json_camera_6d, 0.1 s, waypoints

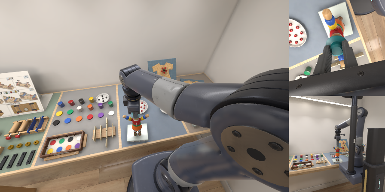R -44 84 548, 0 67 74, 4 74 -67, 23. Base. Camera 700, 0 -67 -74
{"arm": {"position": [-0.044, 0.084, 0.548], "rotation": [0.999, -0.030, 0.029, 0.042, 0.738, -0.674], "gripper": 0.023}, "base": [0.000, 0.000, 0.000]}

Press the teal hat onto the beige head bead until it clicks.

{"arm": {"position": [-0.044, 0.083, 0.548], "rotation": [0.999, -0.037, 0.032, 0.049, 0.738, -0.673], "gripper": 0.012}, "base": [0.000, 0.000, 0.000]}
